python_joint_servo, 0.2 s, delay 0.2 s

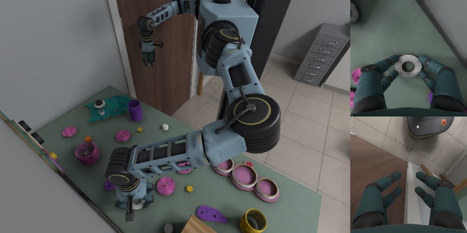R joints 63 68 -77 126 -105 86 155, 375 -241 72, 0 0 -100, 13 99 0, 28, tips 19 -22 131, 19 22 131, -19 21 131, -19 -22 131. L joints 101 98 -124 97 -95 67 10, 338 538 15, 0 0 -100, 99 16 0, 38, tips 19 27 131, 19 -27 131, -19 -31 131, -19 30 131. Torso joints 666. Base. Camera 208 746 618, 1 -70 -72, -100 -1 -1
right.servo_j([1.104, 1.187, -1.349, 2.197, -1.836, 1.502, 2.699])
right.gripper.move(0.028)
right.move_thumb(0.019, -0.022, 0.131)
right.move_index(0.019, 0.022, 0.131)
right.move_middle(-0.019, 0.021, 0.131)
right.move_ring(-0.019, -0.022, 0.131)
left.servo_j([1.763, 1.716, -2.166, 1.696, -1.658, 1.170, 0.167])
left.gripper.move(0.038)
left.move_thumb(0.019, 0.027, 0.131)
left.move_index(0.019, -0.027, 0.131)
left.move_middle(-0.019, -0.031, 0.131)
left.move_ring(-0.019, 0.030, 0.131)
torso.move(0.666)
base.move(0.000, 0.000, 0.000)

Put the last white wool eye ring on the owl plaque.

left.servo_j([1.784, 1.680, -2.047, 1.831, -1.665, 1.318, -0.064])
left.gripper.move(0.023)
left.move_thumb(0.019, 0.024, 0.130)
left.move_index(0.019, -0.019, 0.129)
left.move_middle(-0.019, -0.025, 0.130)
left.move_ring(-0.019, 0.022, 0.129)
